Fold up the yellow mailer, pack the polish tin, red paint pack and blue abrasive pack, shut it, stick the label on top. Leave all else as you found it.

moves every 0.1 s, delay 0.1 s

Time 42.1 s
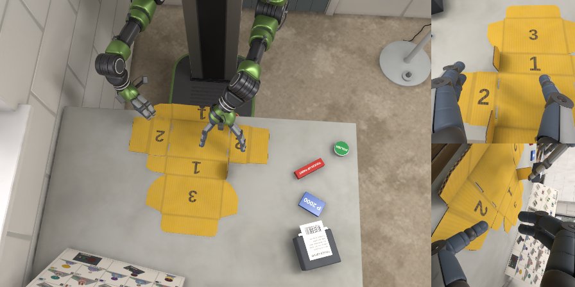C572 R434839385564552444546415474045t500468629i512531630m488531631e436801492 L499837357501579438401508508126t500573645i512428646m488428646e542802472

R493516521496460516500 L494546501508498503500
R493516521496460515500 L496547501505500501500
R494512517497467513500 L498540501503500500500
R496508511499480508500 L499530502
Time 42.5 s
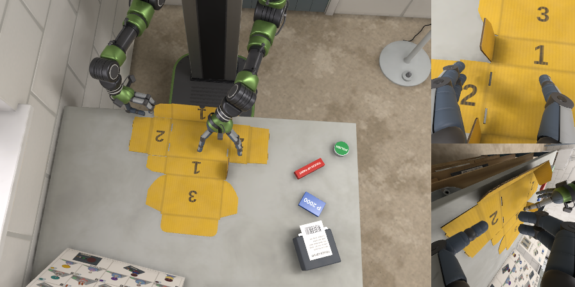C572 R432844392573563474566425504045t500468629i512531630m488531631e435801488 L497853357501583445400505506126t500573645i512428646m488428646e541802469

R499502505 L500521501
R500500502500498501500 L500516502
L501518502
hold
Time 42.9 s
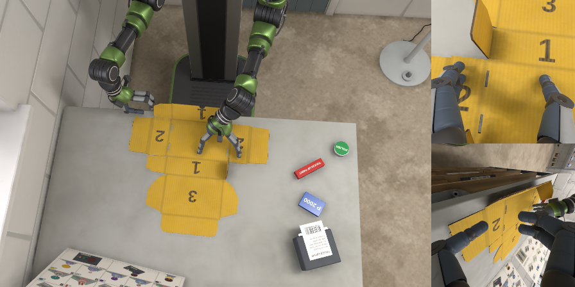C572 R431845394573565479568427509045t500468629i512531630m488531631e434801487 L496856357500583444400504506126t500573645i512428646m488426646e540802468

L502518502m500502501
hold
Lm500503501
hold
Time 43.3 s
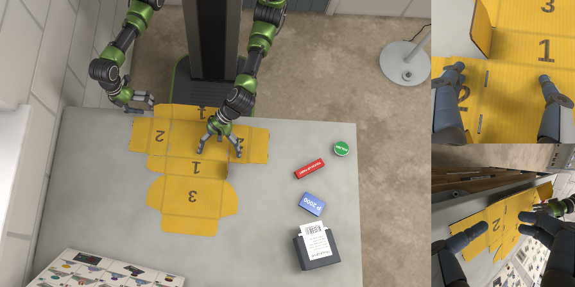C572 R431845394573565479568427509045t500468629i512531630m488531631e434801487 L496856357500582443400504506126t500573645i512428646m488426646e540802468

R501500499 Lm500504501
R501502501 Lm500504502
R504511512 Lm500505502
R509520523 Lm500505503
R518522526
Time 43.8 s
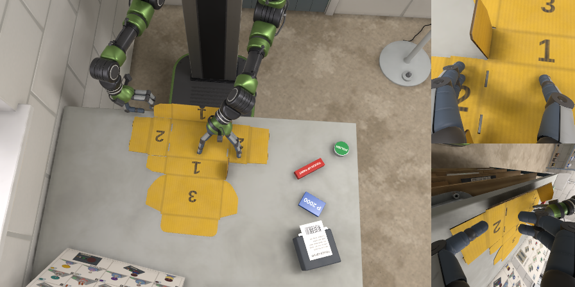C572 R433848397573565479568427509045t500468629i512531630m488531631e436801490 L496856357500583444400504506126t500573645i512428646m488426646e540802468

R526517520 Lm500506503
R535510509 Lt500501501
R538503499
R527494487 Lm500506502
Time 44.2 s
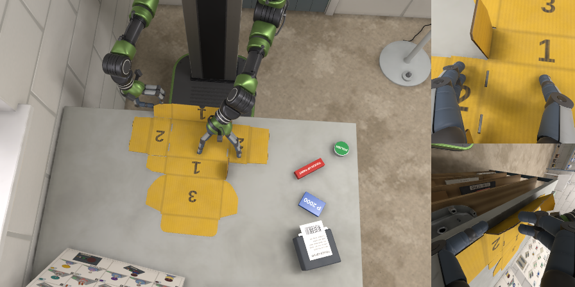C572 R443852403573565479568427509045t500468629i512531630m488531631e436800499 L497856357500582443400504506126t500573646i512428646m488427646e540802468

R511485476 Lm500506502
R505478467501497501500
R510476464502493503500
R523478468503488505500 Lt500500499m500506502
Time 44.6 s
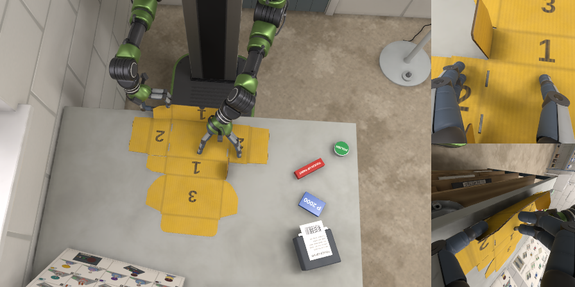C572 R447846394572566481569428511046t500468630i512531630m488531631e433801491 L497856357500582443400504506126t500574646i512428646m488427646e540802468

R534483474504485506500
R542490485503483507500 Lt500500499m500507503
R546498495502483507500
R545508507502483507500 Lm500508503
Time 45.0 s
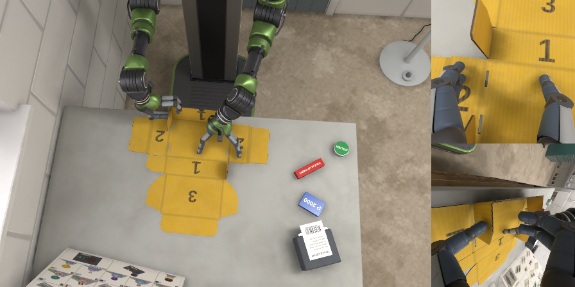C572 R460842389569573497571433521046t500467630i512531630m488531631e431802479 L496856357500583444400504506126t500573645i512428646m488427646e540802468

R540514515502484506500
R530518519503487505500
R520517518503490504500t500501500 Lt500499500m500508503
R511513513502493502500t500501500 Lm500509503
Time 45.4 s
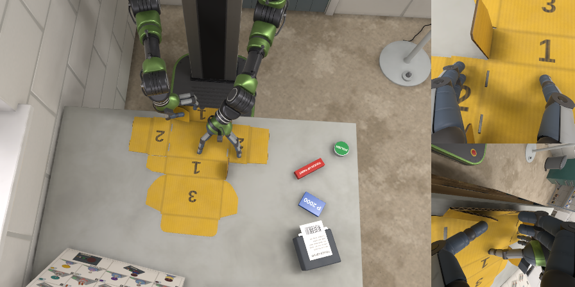C572 R471847395563577510572438531046t500468629i512531630m488531631e431802478 L497856357500583444400505506126t500574645i512428646m488427646e540802468

Rt500501500
R498500496500501499500 Lt500499501
R492491487499506498500
R480484479498511496500
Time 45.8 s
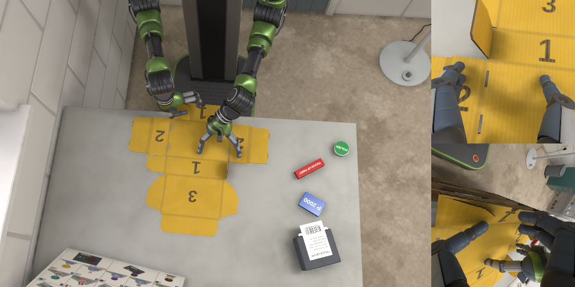C572 R471847395563577510571438532045t500469629i512531630m488531631e431802478 L497856357500582443400505506126t500574645i512428646m488427646e540802468

R469481476498515494500 Lt500498501m500510503
R458485480498517492500
R452490486498517492500t500499500
R447491490500513495500
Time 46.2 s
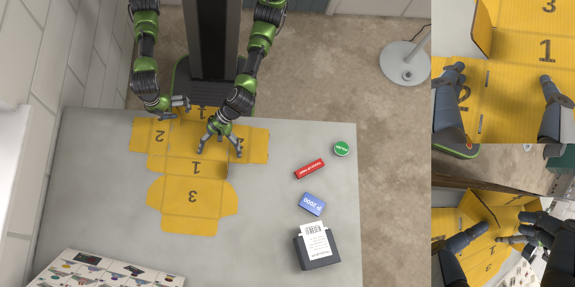C572 R459842389570572496571432521045t500469629i512531630m488531631e431802479 L497856357500583444400504506126t500574645i512428646m488427646e540802468

R444489488501508499500 Lt500498502
R443493484504506502500 Lm500511504
R443501480507506505500 Lt500497502
R443510477509508506500
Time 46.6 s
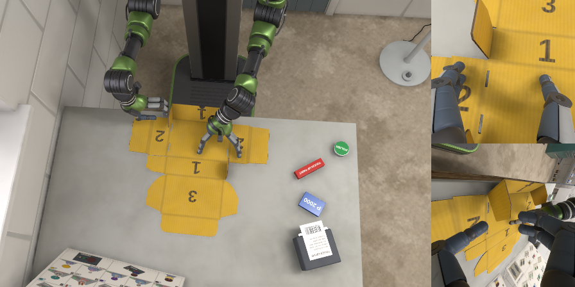C572 R440839384569572492572432512045t500468629i512531630m488531631e430802474 L497856357500582443400504506126t500574646i512428646m488427646e540802468

R444516475510509507500 Lm500511504
R451522478509509506500 Lt500497501
R460525481508508506500
R474530486506506504500 Lm500512504
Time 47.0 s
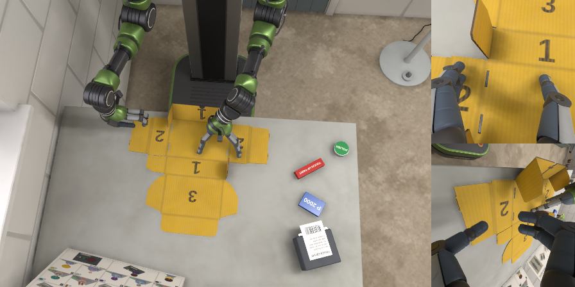C572 R422846377564577493577436497045t500468629i512531630m488531631e426800462 L497856357500583444400504506126t500573646i512428646m488427646e541802468

R485531490
R495527494502502502500 Lm500513504
R500519497
R504510498 Lt500497500
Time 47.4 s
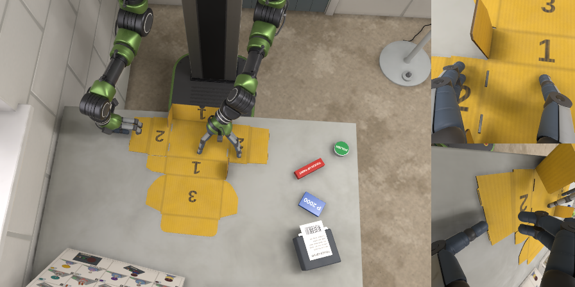C572 R418855375562579494578438492045t500468629i512531630m488531631e424799458 L497856357500583444400504506126t500573646i512428646m488427646e541802468

R506506498
R508503497 Lm500514504
R510502497
R511501497
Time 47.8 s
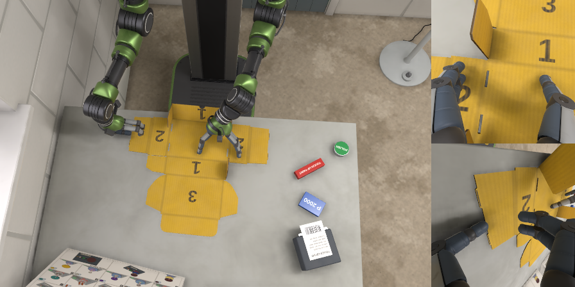C572 R420856375561579494579439492045t500468629i512531630m488531631e425800459 L497856357500583444400505506126t500574644i512428646m488427646e540802468

R511500497t500500501 Lt500496502
R510499497 Lm500515505
R509496497 Lt500497502m500516505
R510491497t500505501 Lt500497502
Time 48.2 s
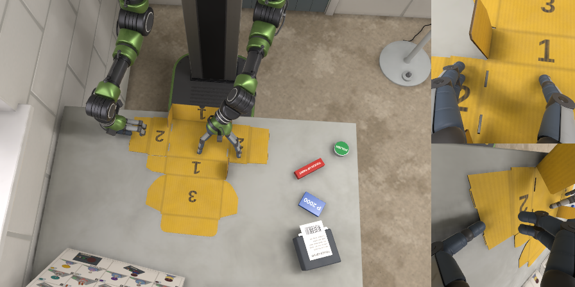C572 R421855375560580494579440492051t500462630i512531630m488531631e425800459 L496856357500582443400504506126t500573645i512428646m488426646e540802468

R510487497t500508500 Lm500517505
R512484497t500511499
R514484497t500513498 Lm500518505
R517485496t500515497 Lt500498501
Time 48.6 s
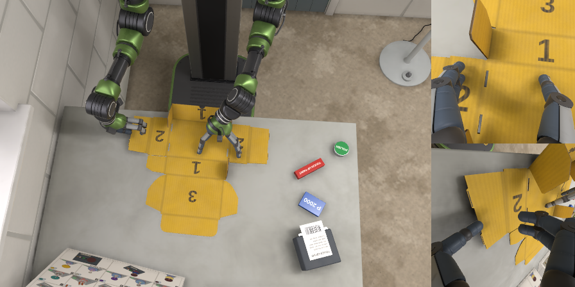C572 R422849374560580494580440491054t500460631i512531630m488531631e426800459 L496856357500582443400504506126t500572646i512428646m488426646e540802468

R520488496t500517496 Lm500519505
R523490496t500517496
R523493496499499497500t500516497 Lm500520505
R512495500496499497500t500511500 Lt500498501
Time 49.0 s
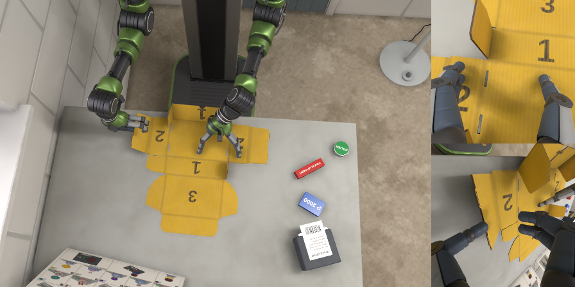C572 R427843374559580493580441492037t500476625i512531630m488531631e427800459 L497856357500582443400504506126t500573646i512428646m488426646e540802468

R497495502492499498500t500502503
R488493499491499499500t500497504 Lm500519505
R487491492491500500500t500492503
R495491479494500500500t500491502 Lt500495502m500518505
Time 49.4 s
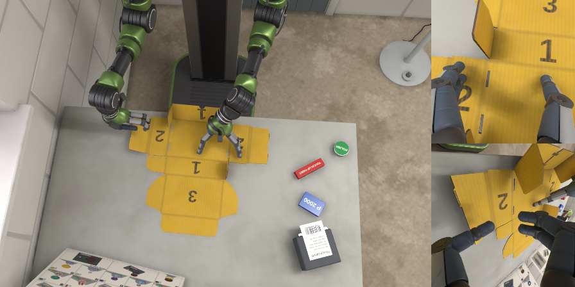C572 R426841374560579487579439498037t500477628i512531630m488531631e427800462 L497856357501583444400505506126t500575645i512428646m488428646e541802468

R502493470496500500500t500492501
R505496473 Lt500494502
R504499484t500497500
Lm500519506
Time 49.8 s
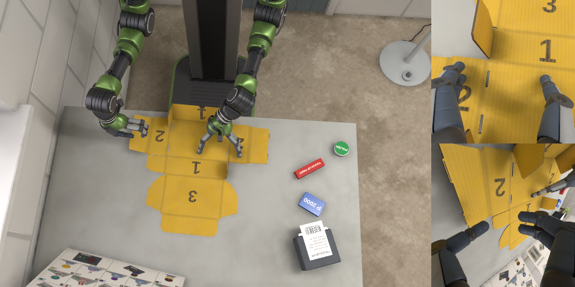C572 R426839366560578484579439500045t500469629i512531630m488531631e426799457 L497856357501583444400505506126t500574645i512428646m488428646e541802468

Lt500494503
hold
Lt500494503
hold
R500502497 Lt500494502m500520505
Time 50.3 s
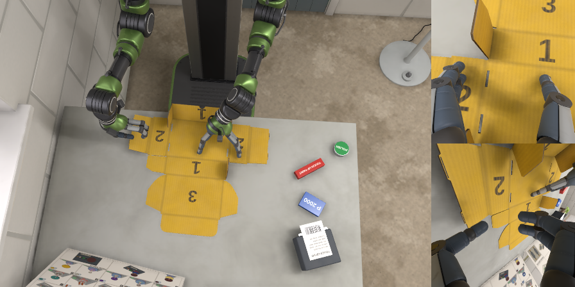C572 R426839366560578484579439500046t500468629i512531630m488531631e426799457 L497856357500583444400504506126t500574646i512428646m488427647e540802468

R500502496
R500502496 Lt500493502
hold
hold
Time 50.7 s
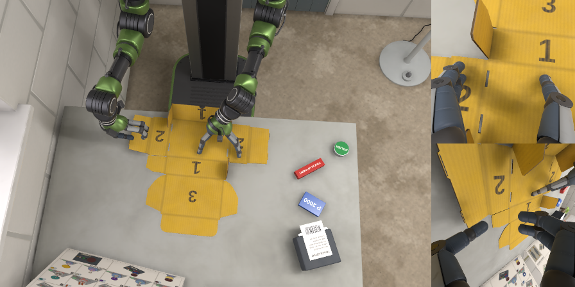C572 R426839365560578484579439500046t500468629i512531630m488531631e426799456 L497856357500583444400505506126t500574645i512428646m488427647e540802468

Lm500521505
hold
R502502495
R508509481504500499500
R516516465508500499500
R519523457510500499500 Lt500492503m500522505
R519527459509500500500
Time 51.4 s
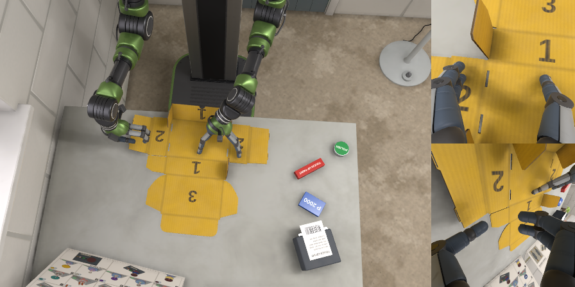C572 R429842359561578488579439497046t500468629i512531630m488531631e425796446 L497856357500582443400505506126t500574645i512428646m488427647e540802468

R515531471506500500500
R512532482
R508526491
R505518495
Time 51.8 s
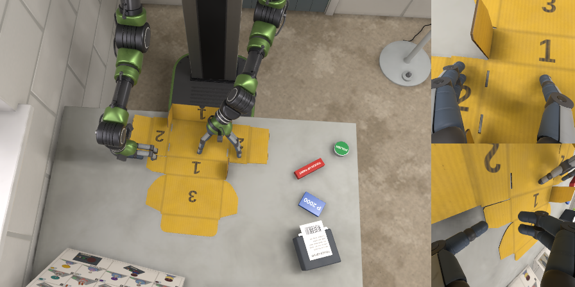C572 R434853349561579494579439493046t500468629i512531630m488531631e425791436 L497856357500583444400504506126t500574645i512428646m488427646e541802468

R504510498 Lt500491503
R505506498 Lm500523505
R507503499501500500500
R510503499
